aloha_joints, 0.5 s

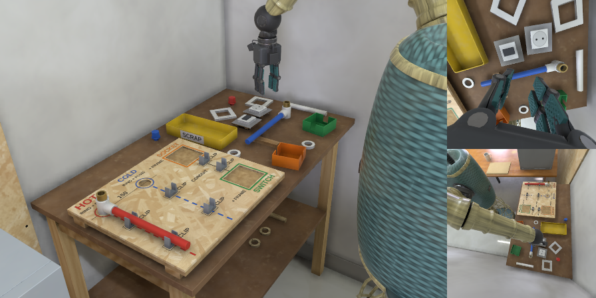R joints 149 24 -8 108 -25 -39 32, 672 -452 165, 0 0 -100, -54 -84 0, 41. Torso joints 615. Base. Camera 10 809 739, 48 -72 -50, -84 -54 -3
[2.599, 0.414, -0.148, 1.890, -0.435, -0.679, 0.567, 0.37, 0.615, 0.000, 0.000, 0.000]

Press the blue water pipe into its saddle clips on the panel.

[2.585, 0.506, -0.282, 1.812, -0.425, -0.674, 0.601, 0.37, 0.615, 0.000, 0.000, 0.000]
